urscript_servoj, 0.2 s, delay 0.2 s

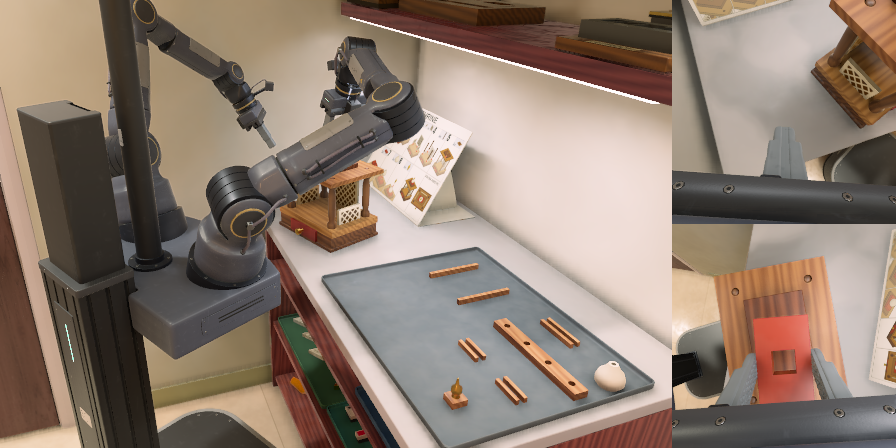R joints 22 52 78 83 126 -82 -23, 503 -39 282, 7 35 -93, 98 -20 -1, 53. L joints 13 23 2 100 9 38 109, 528 246 187, 36 -36 -86, -76 -65 -4, 0. Torso joints 540. Base. Camera -566 -1025 707, 67 61 -42, 68 -73 1
servoj([0.3882, 0.9109, 1.3603, 1.4570, 2.2021, -1.4278, -0.4086]) # right
rq_move(131) # right
servoj([0.2301, 0.3956, 0.0396, 1.7391, 0.1500, 0.6599, 1.9055]) # left
rq_move(255) # left
set_torso([0.540])
set_base([0.000, 0.000, 0.0000])

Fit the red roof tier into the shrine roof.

servoj([0.3188, 0.9685, 1.3197, 1.4538, 2.1667, -1.4178, -0.4483]) # right
rq_move(154) # right
servoj([0.2310, 0.3956, 0.0403, 1.7390, 0.1509, 0.6608, 1.9043]) # left
set_base([0.000, 0.000, 0.0001])
